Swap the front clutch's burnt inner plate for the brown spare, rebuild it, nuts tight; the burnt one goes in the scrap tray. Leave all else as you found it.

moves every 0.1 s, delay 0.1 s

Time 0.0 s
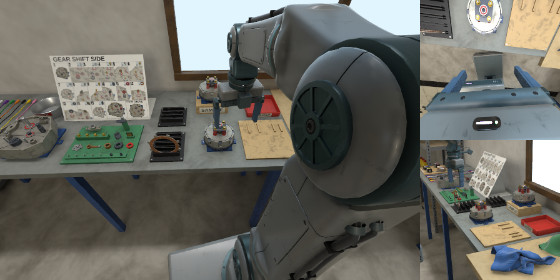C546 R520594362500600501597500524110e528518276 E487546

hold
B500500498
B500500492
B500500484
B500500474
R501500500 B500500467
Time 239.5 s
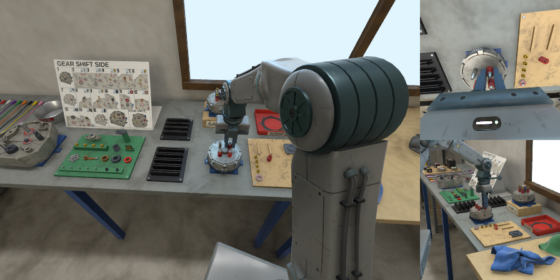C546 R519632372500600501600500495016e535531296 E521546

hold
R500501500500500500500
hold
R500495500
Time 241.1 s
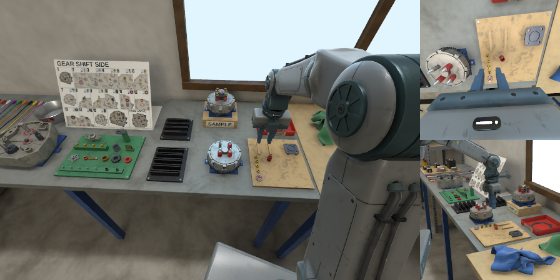C546 R554624369500600500600500495026e547527290 E521546

R521532498e502506514
R507535499500500499500
R501530500
R500519500
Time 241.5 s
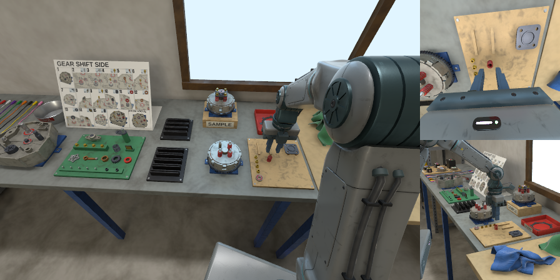C546 R559638369501600500600499495026e547530296 E521546

R500508500
hold
hold
hold
R500506500
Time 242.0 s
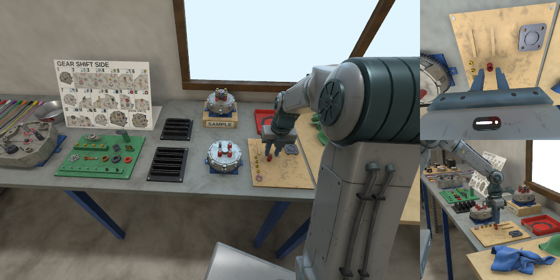C546 R559640369501600500600499495026e547530297 E521546

R500512500
R500515500
R500513500
R500508500
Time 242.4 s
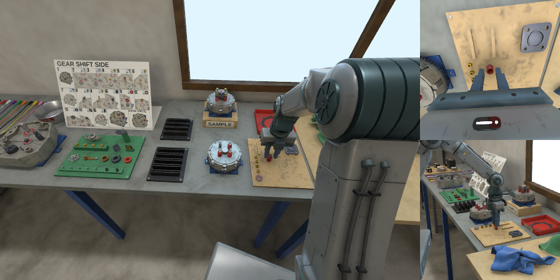C546 R559645369501600500600499495026e547532300 E521546

hold
hold
R500500500500500500474
hold
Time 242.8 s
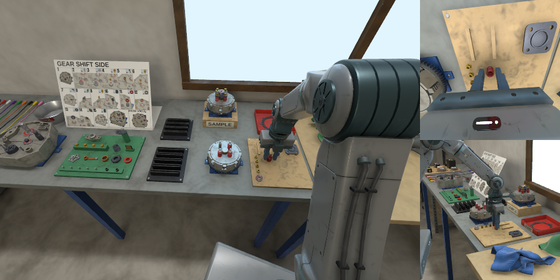C546 R559646369501600500600499495026e547532301 E521546

hold
hold
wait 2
R500490500
R500478500
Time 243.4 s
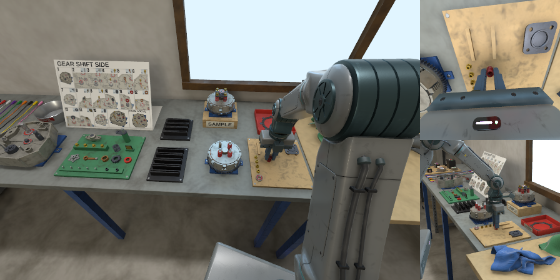C546 R559646369501600500600499495016e547532300 E521546

R500464500
R499455500
R491453501
R480458502
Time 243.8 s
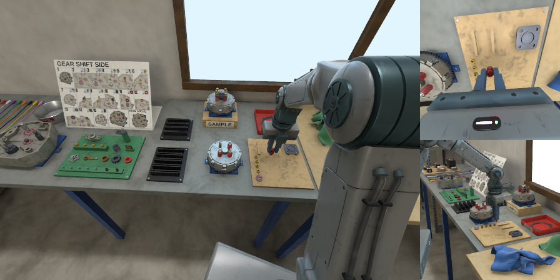C546 R558629369501600500600499495016e547527291 E521546

R465471503
R455484503
R450494504
R448498504
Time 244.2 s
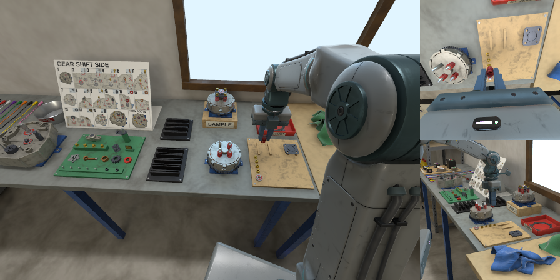C546 R543618370501600500600499495016e542526289 E521546

R448501504500500501500
R449500504
R452500504
R458500504
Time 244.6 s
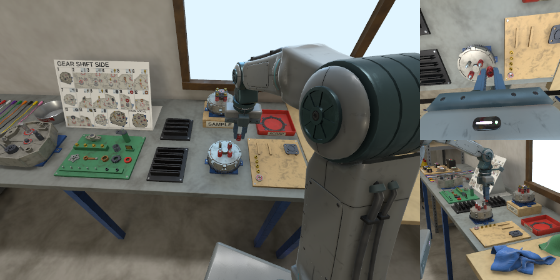C546 R520618372500600500600500495016e536528292 E521546

R471503502
R485505501
R495503500
R499501500
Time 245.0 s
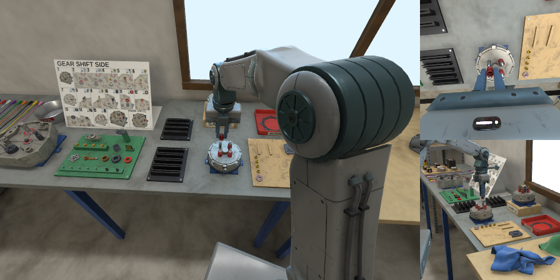C546 R509620373500600500600500495016e533529294 E521546

hold
hold
R500501500
R500502500
R500504500
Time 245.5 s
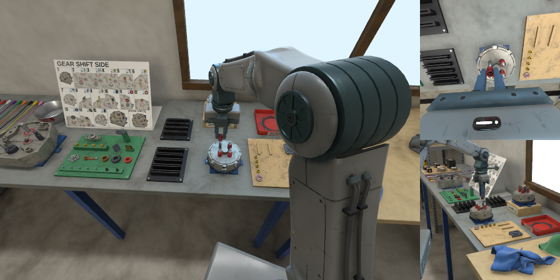C546 R509620373500600500600500495016e533530294 E521546

R500507500
R500511500
R500514500
R501516500
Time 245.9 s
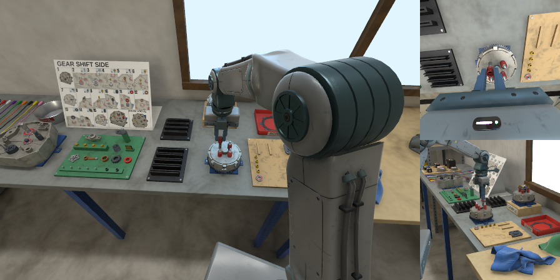C546 R509625373500600500600500495016e532530295 E521546

R501516500
R500515500
R500513500
R500508499
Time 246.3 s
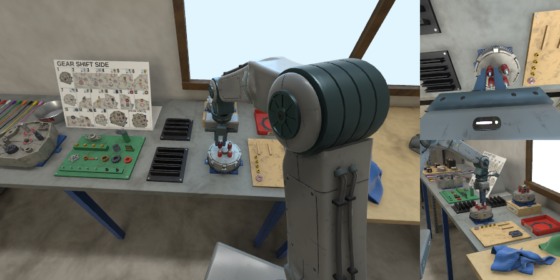C546 R509631373500600500600500495016e532532298 E521546

hold
R500500500
hold
R500500500500500500510
hold
